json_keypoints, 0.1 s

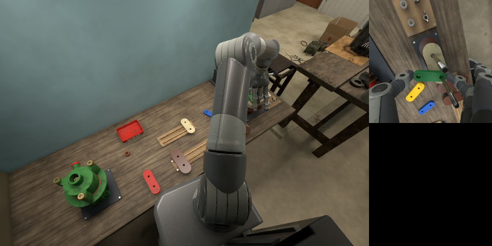R 501 -508 120, -11 -1 -99, -97 22 10, 77, tips 0 -52 176, 30 108 170, 0 48 178, -30 105 172. Base. Head -23 55. Camera 7 128 853, 53 -22 -82, -39 -92 0
{"arm": {"points": [513.3, -506.6, 239.1, 547.4, -519.0, 114.9, 453.7, -497.4, 124.6], "thumb": [0.0, -52.2, 175.9], "index": [30.3, 108.0, 170.1], "middle": [0.0, 47.7, 178.0], "ring": [-30.3, 105.2, 172.1]}, "base": [0.0, 0.0, 0.000], "head": [-0.399, 0.958]}

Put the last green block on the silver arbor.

{"arm": {"points": [506.9, -507.1, 241.4, 540.0, -517.0, 119.4, 460.4, -498.8, 123.7], "thumb": [0.0, -42.4, 175.0], "index": [30.3, 103.1, 173.0], "middle": [0.0, 32.7, 176.6], "ring": [-30.3, 108.3, 170.0]}}
